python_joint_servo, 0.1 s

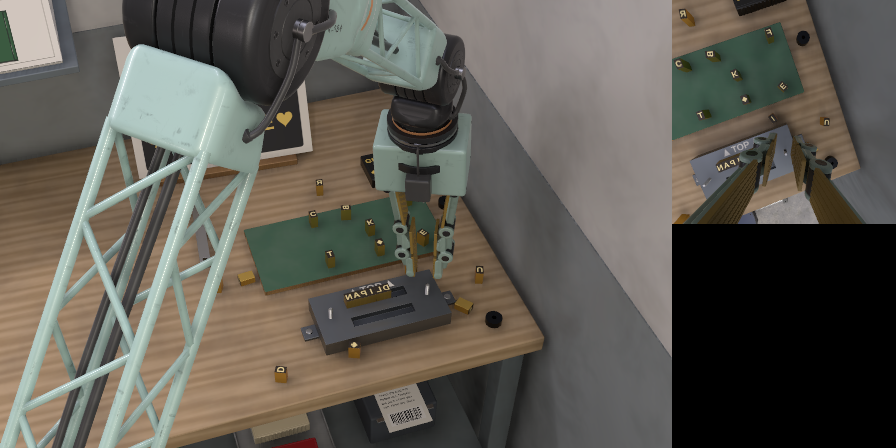R joints -8 39 93 -5 46 -14, 856 100 77, 4 -5 -100, 43 -90 6, 26. Torso joints 17. Base. Camera 30 -366 1077, 57 43 -70, 59 -81 -1
arm.servo_j([-0.144, 0.685, 1.630, -0.080, 0.799, -0.248])
arm.gripper.move(0.026)
torso.move(0.017)
base.move(0.000, 0.000, 0.000)

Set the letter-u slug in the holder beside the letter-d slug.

arm.servo_j([-0.143, 0.697, 1.607, -0.121, 0.800, -0.588])
